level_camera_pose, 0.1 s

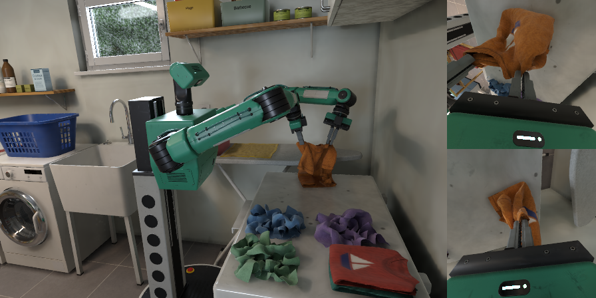R 335 354 1354, 30 94 15, 22 -22 95, 3. L 454 357 1330, -40 89 -21, 89 32 -32, 4. Base. Camera 551, -2 26 97, 100 6 0
R584589588530594515522478595003 L614589582460589479589532468004 B500500500

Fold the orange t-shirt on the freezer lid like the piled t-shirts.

R584584592529596507525486596000 L615585586461587471590529467005
